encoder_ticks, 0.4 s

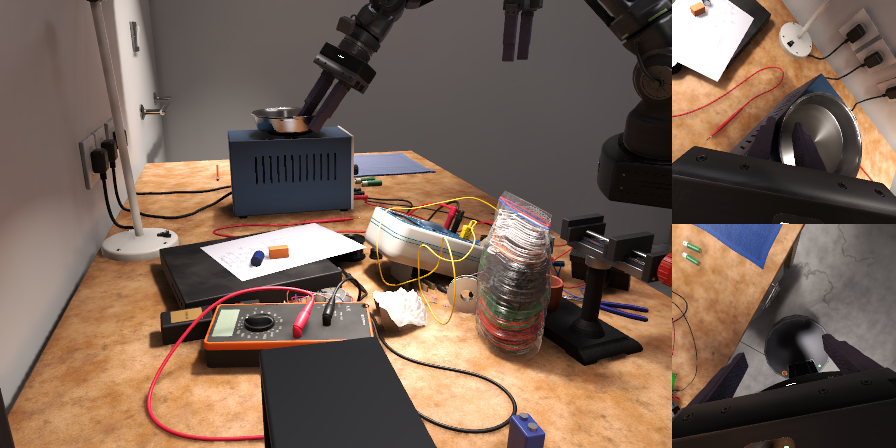R joints -63 20 -23 94 -8 80 42, 390 36 296, 0 0 -100, 0 -100 0, 110. L joints -23 40 -62 83 6 31 55, 637 516 186, 39 43 -81, 92 -23 32, 27. Torso joints 581. Camera 31 1357 335, 52 -79 -33, -84 -54 0
1336,2274,1786,3121,1960,2963,2527,110,1787,2506,1339,2994,2112,2403,2673,27,581

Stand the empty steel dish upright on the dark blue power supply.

1336,2274,1786,3122,1960,2963,2527,110,1778,2499,1332,2996,2109,2409,2674,34,581
